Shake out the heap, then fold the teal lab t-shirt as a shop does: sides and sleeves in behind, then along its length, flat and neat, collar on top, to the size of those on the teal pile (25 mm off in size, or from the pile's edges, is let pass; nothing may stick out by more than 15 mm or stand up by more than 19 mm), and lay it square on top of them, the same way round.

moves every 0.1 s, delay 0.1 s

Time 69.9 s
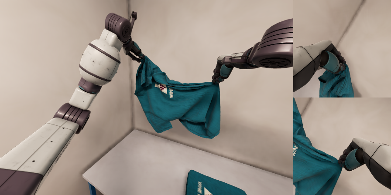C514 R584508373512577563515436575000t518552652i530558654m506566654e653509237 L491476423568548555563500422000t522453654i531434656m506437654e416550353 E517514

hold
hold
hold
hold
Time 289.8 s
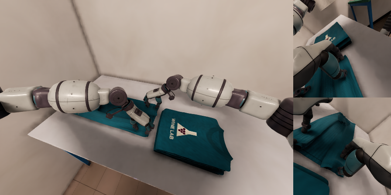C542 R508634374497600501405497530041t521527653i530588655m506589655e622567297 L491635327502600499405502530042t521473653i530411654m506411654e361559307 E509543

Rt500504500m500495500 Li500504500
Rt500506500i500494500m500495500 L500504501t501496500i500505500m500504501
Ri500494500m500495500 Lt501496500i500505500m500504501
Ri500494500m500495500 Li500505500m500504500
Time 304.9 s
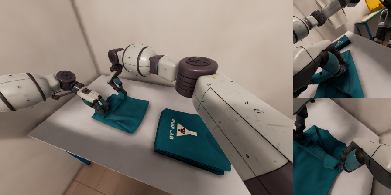C543 R448617394537592488412539527000t521545653i531562655m507561653e539546325 L431617347534594490411535528000t521457653i531438655m504438654e335551272 E509543

R489516503500500496500 L489517503499500497500
R493512502 L493511503499500498500
R497506502 L496507501
hold
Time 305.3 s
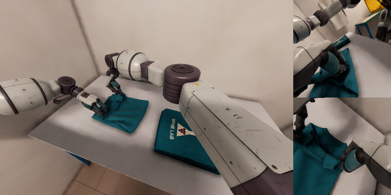C543 R444624396541590487414544527000t521545653i531562655m507561653e528551324 L427624349538592489412540527000t521457653i531438655m504438654e336553272 E509543

hold
hold
hold
hold
hold
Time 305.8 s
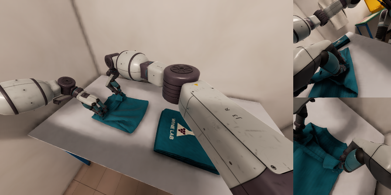C543 R444624396541590487414543527000t521545653i531562655m507561653e527551324 L427624349538592489412539527000t521457653i531438655m504438654e336553272 E509543

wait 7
R500500500499500499500
hold
L500500500
hold
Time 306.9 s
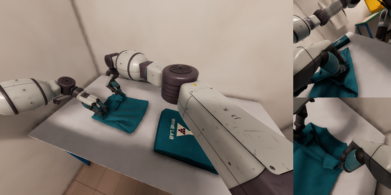C543 R444624396542590486414544527000t521545653i531562655m507561653e526551323 L427624349538592489412539527000t521457653i531438655m504438654e335553272 E509543

hold
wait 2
R499501500501500502500
R499503500501500504500 L499501500
R498505501502500506500 L499501500500501501500
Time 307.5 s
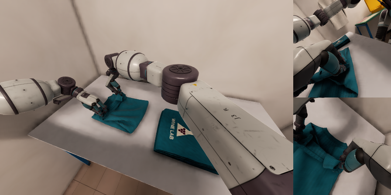C543 R444624396541590487414543527000t521545653i531562655m507561653e527551324 L427624349538592489412539527000t521457653i531438655m504438654e336553273 E509543

R497506501502499507500 L499502500500501502500
R497506501503499508500 L499502501501500502500
R497507501503500509500 L498502501501500502500
R497507501503500509500 L498501500501500502500
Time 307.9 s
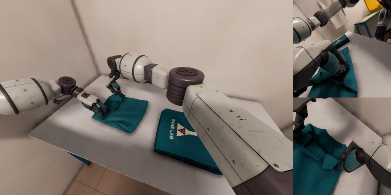C543 R442626396533594490410534528000t521545653i531562655m507561653e533555324 L427625349536593489411537528000t521457653i531438655m504438654e336553273 E509543

R497507501502500509500 L499501500500500502500
R498505501501500507500 L499502500
R499503501501500505500 L499502500500500501500
R499502500 L499501500
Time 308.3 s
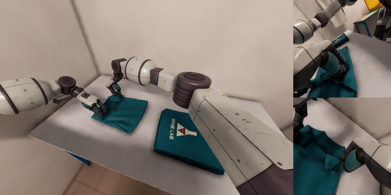C543 R441629397522597493407523529000t521545653i531562655m507561653e540559324 L426625349533594489411535528000t521457653i531438655m504438654e336553273 E509543

hold
hold
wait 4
R500501500
hold
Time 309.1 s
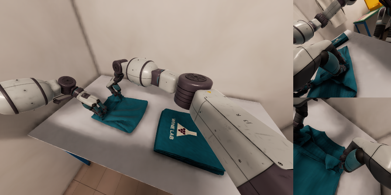C543 R440629397520598494406521529000t521545653i531562655m507561653e541560324 L426626349533594489410535528000t521457653i531438655m504438654e336553273 E509543

hold
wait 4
R500500500501500501500t505535485
R501500500501500502500t504525490i498485493m499499498
R501500500501500503500t502500498i499510500m498518501
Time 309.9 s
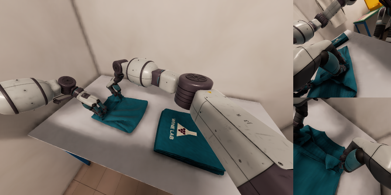C543 R441630397519598494406520529000t521545653i531562655m507561653e542560324 L426626349533594489410535528000t521457653i531438655m504438654e336553273 E509543

R500499500501500503500t501477501i500529501m499534503
R500499501501500503500t502469501i500533499m500529501
R501500500501500503500t500472501i500527499m500518500
R501500500501500503500t500488500m500509499
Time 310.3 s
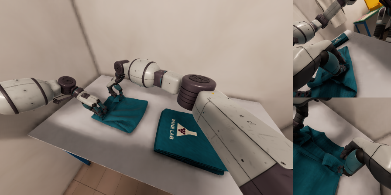C543 R440629397515599496406515529047t522524653i530592655m506592655e545561324 L426626349533594489410535528000t521457653i531438655m504438654e336553273 E509543

R501500500501500503500i500503500
R501500500500500503500
R501500500500500503500
R500499500501500503500
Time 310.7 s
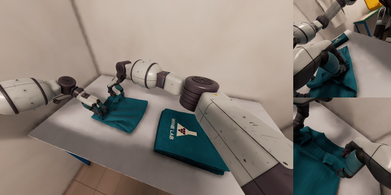C543 R441629397511599497405511529061t521517653i530598655m506598654e548563324 L426626349533594489410535528000t521457653i531438655m504438654e336553273 E509543

R500500500501500503500
R500500499501500503500e507500500
R501500500501500503500
R501499500501500503500
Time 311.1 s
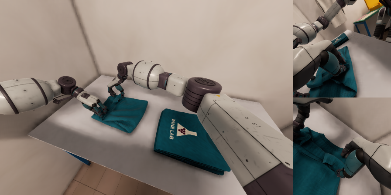C543 R441629397507600498405507529061t521517653i530598655m506598654e551564323 L426626349533594489410535528000t521457653i531438655m504438654e336553273 E509543

hold
R500500500501500503500
R500499500501500503500
R501500500501501503500
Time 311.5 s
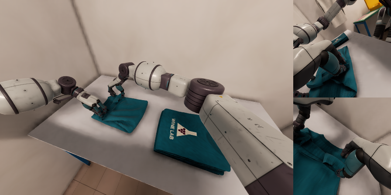C543 R441629397503600499404503530061t521517653i530598655m506598654e553565323 L426626349533594489410535528000t521457653i531438655m504438654e336553273 E509543

R500499500501500503500
hold
hold
hold
